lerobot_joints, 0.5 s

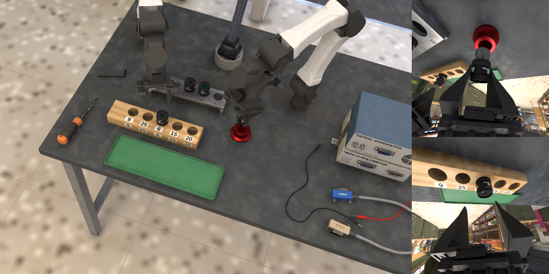R joints 35 2 108 36 90 -1, 372 -83 115, 46 32 -83, -58 81 0, 60. L joints 31 -16 123 49 89 1, 280 164 103, 34 -22 -91, 52 86 -1, 37. Camera 1073 329 1181, -52 -18 -84, -43 90 8
{"right_j1.pos": 34.7, "right_j2.pos": 1.9, "right_j3.pos": 108.0, "right_j4.pos": 36.1, "right_j5.pos": 89.6, "right_j6.pos": -0.8, "right_grip.pos": 80, "left_j1.pos": 31.3, "left_j2.pos": -15.9, "left_j3.pos": 123.1, "left_j4.pos": 48.8, "left_j5.pos": 89.4, "left_j6.pos": 0.6, "left_grip.pos": 49}

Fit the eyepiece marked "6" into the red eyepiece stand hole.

{"right_j1.pos": 34.7, "right_j2.pos": 1.9, "right_j3.pos": 108.0, "right_j4.pos": 36.1, "right_j5.pos": 89.6, "right_j6.pos": -0.8, "right_grip.pos": 80, "left_j1.pos": 31.3, "left_j2.pos": -15.7, "left_j3.pos": 126.2, "left_j4.pos": 46.7, "left_j5.pos": 90.6, "left_j6.pos": 1.1, "left_grip.pos": 36}
